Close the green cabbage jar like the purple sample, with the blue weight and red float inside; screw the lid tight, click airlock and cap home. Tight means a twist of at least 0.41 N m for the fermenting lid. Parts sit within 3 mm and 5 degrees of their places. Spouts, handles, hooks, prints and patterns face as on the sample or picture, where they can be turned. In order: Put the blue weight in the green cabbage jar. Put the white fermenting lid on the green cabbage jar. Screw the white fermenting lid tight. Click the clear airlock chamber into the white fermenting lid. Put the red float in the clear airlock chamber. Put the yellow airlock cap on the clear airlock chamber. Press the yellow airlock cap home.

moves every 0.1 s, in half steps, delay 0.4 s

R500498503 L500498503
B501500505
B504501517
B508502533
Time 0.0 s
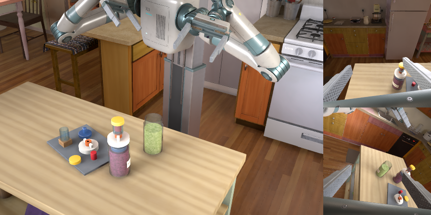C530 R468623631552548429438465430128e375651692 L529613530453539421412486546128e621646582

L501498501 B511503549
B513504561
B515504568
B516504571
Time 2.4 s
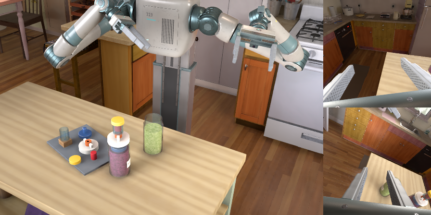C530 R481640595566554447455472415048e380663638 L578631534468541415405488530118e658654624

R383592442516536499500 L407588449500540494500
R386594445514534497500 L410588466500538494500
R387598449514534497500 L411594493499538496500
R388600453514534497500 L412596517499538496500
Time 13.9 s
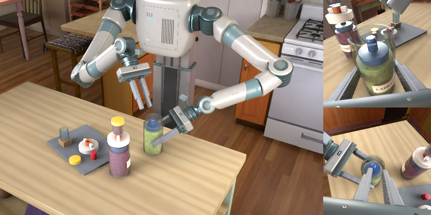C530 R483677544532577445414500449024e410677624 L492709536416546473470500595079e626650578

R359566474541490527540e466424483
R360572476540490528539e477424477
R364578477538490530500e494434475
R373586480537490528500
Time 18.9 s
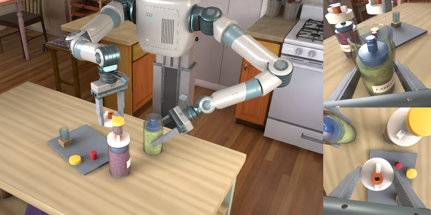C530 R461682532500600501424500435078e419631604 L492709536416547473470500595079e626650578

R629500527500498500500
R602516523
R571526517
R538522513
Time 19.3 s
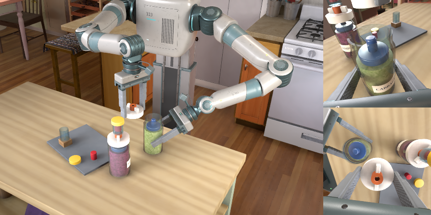C530 R483676534500600500425500434078e431623601 L492709536416547473470500595079e626650578

hold
hold
R500500503
hold
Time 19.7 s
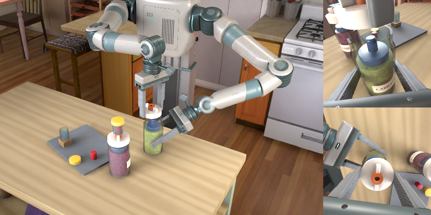C530 R496679537500600500426500433078e439624600 L492709536416547473470500595079e626650578

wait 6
R499510504500498500500
R499520504
R497530503
R497528503
R497522503
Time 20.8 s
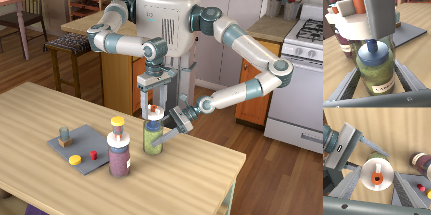C530 R497680537500600500426500433078e440625600 L492709536416547473470500595079e626650578

hold
hold
hold
R499500504500544500500
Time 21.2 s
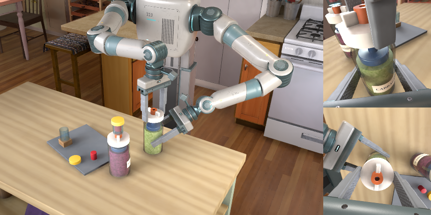C530 R497684537500600500426500433078e439627600 L492709536416547473470500595079e626650578

R499500504500590500500
R499500504500628500500
R499500504500644500500
R499500504500650500500
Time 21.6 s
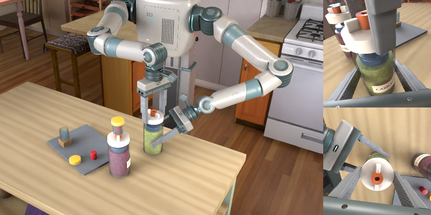C530 R497685537500600500426500433078e439628600 L492709536416547473470500595079e626650578

R499500504500652500500e513520499
R500500503500652500500
R500500503500652500500
R500500503500652500500
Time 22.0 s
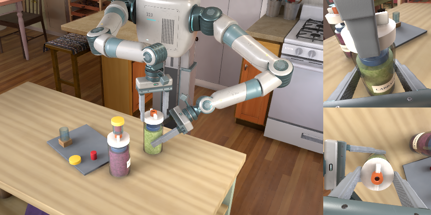C530 R497685537500600500401500489078e439629600 L492709536416547473470500595079e626650578

R500500503500652500500
R500500503501652501500
R500500503501652501500
R500500503501652501500
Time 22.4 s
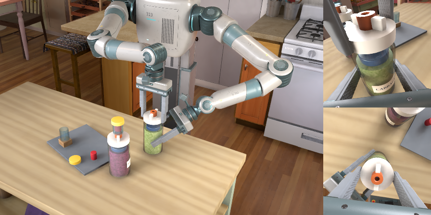C530 R497685537500600500430500571078e440632600 L492709536416547473470500595079e626649578

R500500503501644501500
R500500503501606499500
R500500503501564499518
hold
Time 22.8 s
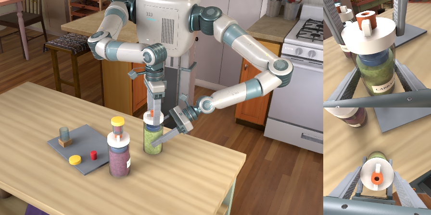C530 R497685537500600500493500600078e441634600 L492709536416547473470500595079e626649578

hold
R497498503
R497498503500492500500
R497498503500454500500e501480496
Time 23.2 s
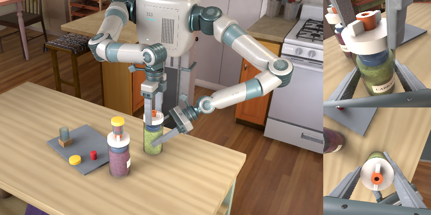C530 R497685537500600500546500589096e441635600 L492709536416547473470500595079e626649578

R497498503500408500500
R499498504500372500500
R499498504500354500500
R500498503499346499500
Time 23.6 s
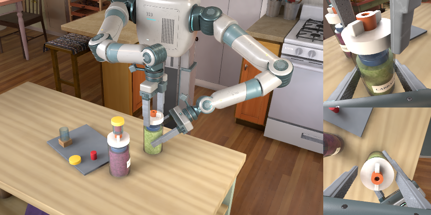C530 R497685537501600500546499589096e441635600 L492709536416547473470500595079e626650578

R499498501499344499500
R497496503499342499500
R497498503499342499500
R497498503499342499500
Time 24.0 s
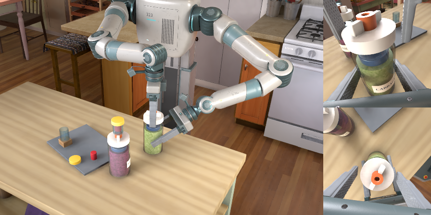C530 R497686537500600501484499599096e440631600 L492709536416547473470500595079e626650578

R499498504499344499500
R500498503499344499500
R500498503500342500500
R500498503500342500500
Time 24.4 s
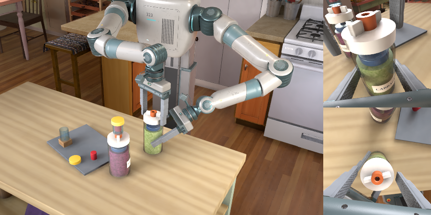C530 R497685537500600500416500555096e439628600 L492709536416547473470500595079e626650578

R499498501500342500500
R499498501499342499500
R497498503499342499500
R497498503499342499500e506500497
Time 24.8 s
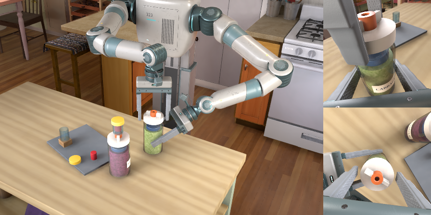C530 R497685537500600500406500465096e439626600 L492709536416547473470500595079e626650578

R499496504500342500500
R500498503500344500500
R500498503500344500500
R500498503500344500500
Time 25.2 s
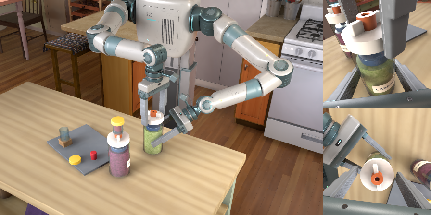C530 R496685537500600500463500407096e438625600 L492709536416547473470500595079e626650578

R499498504500342500500
R499498504500342500500
R497498503501342499500
R499498501501342499500
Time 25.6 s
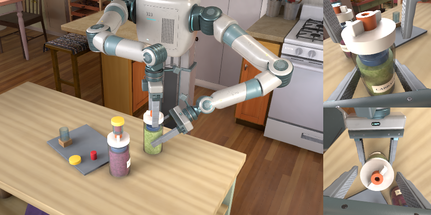C530 R497685537500600500543500410096e439624600 L492709536416547473470500595079e626650578

R499498501500350500500
R500498503499388499500
hold
hold
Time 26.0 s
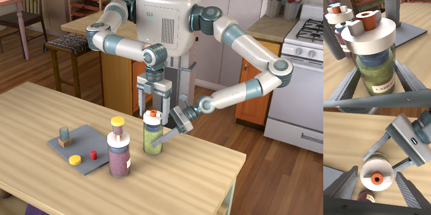C530 R497685537500600500593500462096e439623600 L492709536416547473470500595079e626650578

R499498504500490500500
hold
R500498503500498500460
R499498501500500500460
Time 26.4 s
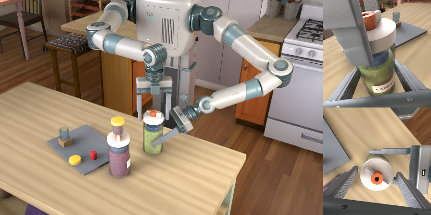C530 R497685537500600500598500519096e438623600 L492709536416547473470500595079e626650578

R499498501500500500460
R499498501500500500490
R499498501500500500490
R499498501500500500490
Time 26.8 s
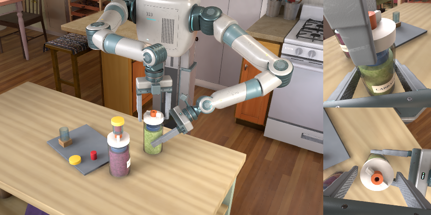C530 R497685537500600500598500521080e438622600 L492709536416547473470500595079e626650578

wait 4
R500498503500546500500e506508500
R500498503500594500500
R500498503500632500500
R499500501500648500500
R497500503500654500500
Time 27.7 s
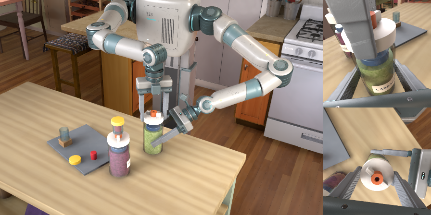C530 R497685537500600500598500518078e439623600 L492709536416547473470500595079e626650578

R497500503501658501500e508510500
R497500503501658501500
R497500503501658501500
R499500504501658501500
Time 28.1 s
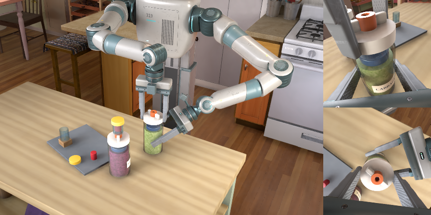C530 R497686537500600500585500448078e438623600 L492709536416547473470500595079e626650578

R499500504501658501500
R499500504501658501500e511512500
R499500504503658500500
R499500504503658500500
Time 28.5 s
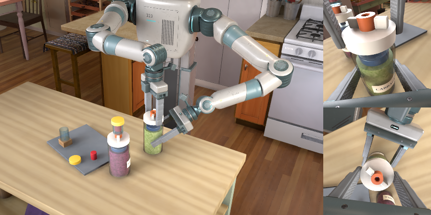C530 R497686537500600500519500402078e438625600 L492709536416547473470500595079e626650578

R499500504503658500500
R499500504503658500500
R499500504503658500500
R499500504501658499500e510516499
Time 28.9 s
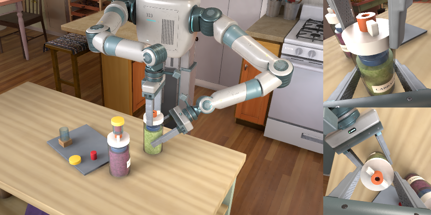C530 R497686537500600500440500420078e438626600 L492709536416547473470500595079e626650578

R500500503501658499500
R500500503501658499500
R500500503501658499500
R500500503501658499500
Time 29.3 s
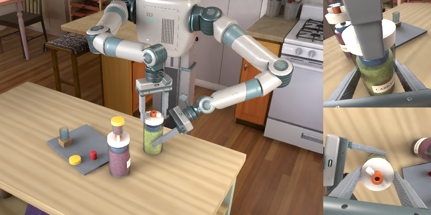C530 R497686537500600500402500480078e439627600 L492709536416547473470500595079e626650578

R500500503501658499500
R500500503501658499500e511518500
R500500503500658500500
R500500503500658500500
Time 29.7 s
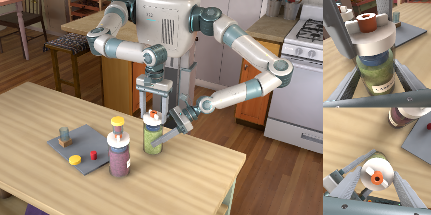C530 R497686537500600500419500559078e439629600 L492709536416547473470500595079e626650578

R500500503500650500500
R500498503500612500500
R500498503500568500518
hold
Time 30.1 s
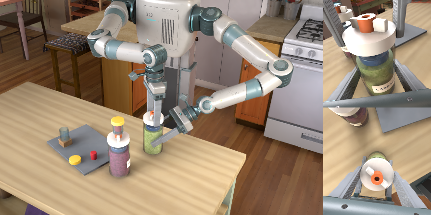C530 R497686537500600500490500599078e440631600 L492709536416547473470500595079e626650578

hold
R497498503
R497498503500492500500
R497498503500454500500
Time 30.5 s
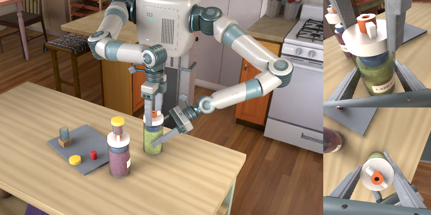C530 R497686537500600500547500588096e441633600 L492709536416547473470500595079e626650578

R497498503499410499500
R497498503499374499500
R499498504499358499500
R497498503500350500500
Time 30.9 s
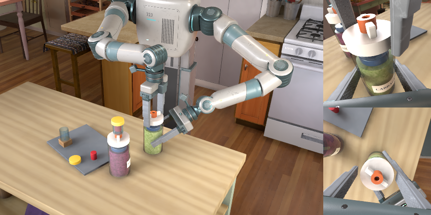C530 R497686537500600500546500589096e441632600 L492709536416547473470500595079e626650578

R500498503500348500500
R499498501500346500500e506494500
R500498503500346500500
R499498504499346499500
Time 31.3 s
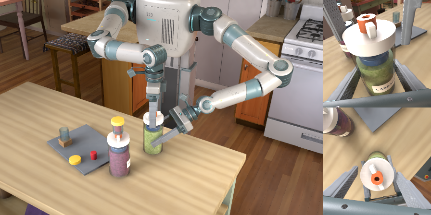C530 R497686537500600500476500597096e439630600 L492709536416547473470500595079e626650578

R499498504499346499500
R497498503499346499500
R499498501500346500500
R500498503500346500500
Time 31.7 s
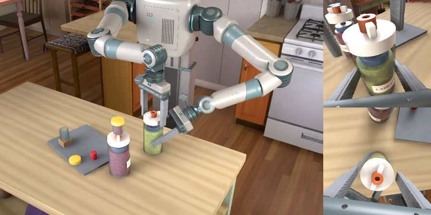C530 R497686537500600500413500549096e440629600 L492709536416547473470500595079e626650578

R500496503500346500500
R500498503501346499500
R497498503501346499500
R499498501500346497500
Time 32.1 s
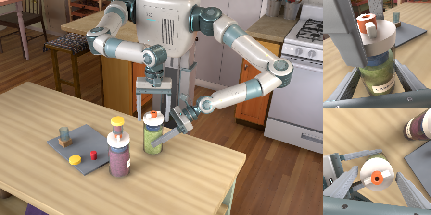C530 R497686537500600500402500480096e439627600 L492709536416547473470500595079e626650578

R499498501499346499500
R497498503499346499500
R499498504499346499500
R499498504500346500500
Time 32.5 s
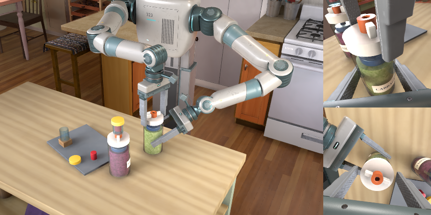C530 R497686537500600501447501415096e439626600 L492709536416547473470500595079e626650578

R500498503500346500500e507504501
R500498503500346500500
R500498503500346500500
R499498504500346500500
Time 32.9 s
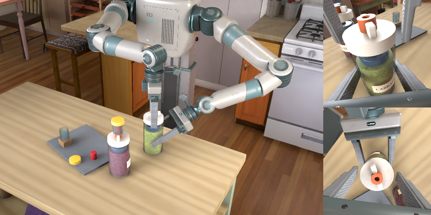C530 R497686537500600500535500407096e438624600 L492709536416547473470500595079e626650578

R497498503499348499500
R497498503499348499500
R499498501499354499500
R500498503500390500500
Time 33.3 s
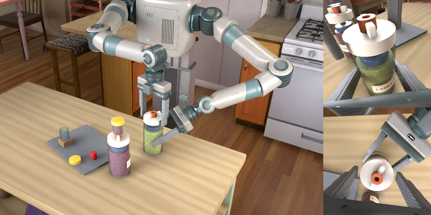C530 R497686537500600500592500462096e439624600 L492709536416547473470500595079e626650578

hold
hold
hold
hold
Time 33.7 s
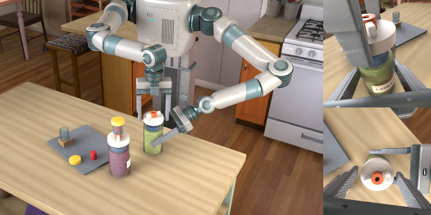C530 R497686537500600500596500529096e438623600 L492709536416547473470500595079e626650578

R497498503500500500460
R497498503500500500460
R499498504500500500460
R499498504500500500490
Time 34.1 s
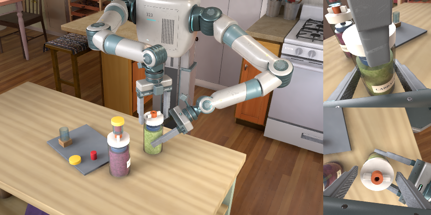C530 R497686537500600500588500547096e438623600 L492709536416547473470500595079e626650578

R499498504500500500490
R499498504500500500490
hold
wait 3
R499498501500544500500 L500504503500500500490
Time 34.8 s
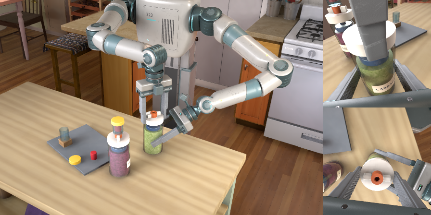C530 R497686537500600500588500547078e438623600 L492709536416547473470500595079e626650578

R499498501500588500500
R499498501500626500500
R499498501500642500500
R500498503500648500500
R499498504500650500500e508512497
R499498504501652501500
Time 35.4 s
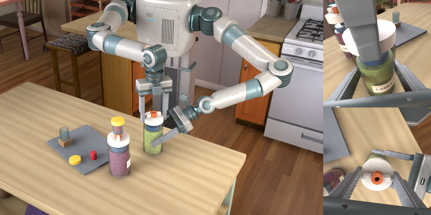C530 R497686537500600500599500515078e438623600 L492709536416547473470500595079e626650578

R499498504501652501500
R499498504501652501500
R499498504501650501500
R499498504501650501500
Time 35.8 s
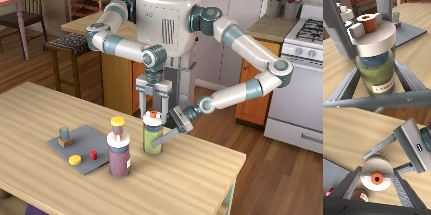C530 R497686537500600500581500441078e438624600 L492709536416546473470500595079e626650578

R499498504501652501500
R500498503503652500500
R500498503503652500500
R500498503503652500500e510512501
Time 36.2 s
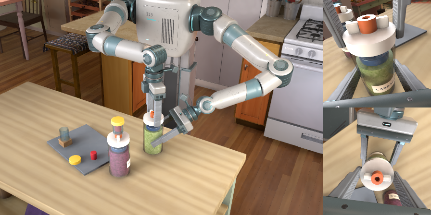C530 R497687537500600500514500401078e438625600 L492709536416547473470500595079e626649578

R499498504501652499500
R499498504501652499500
R497498503501650499500
R499498501501650499500
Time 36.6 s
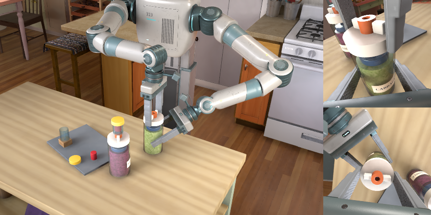C530 R497687537500600500439500421078e439626600 L492709536416546473470500595079e626649578

R499498501501650499500e511516500
R499498501501652499500
R500498503501646499500
R497498503501622499500
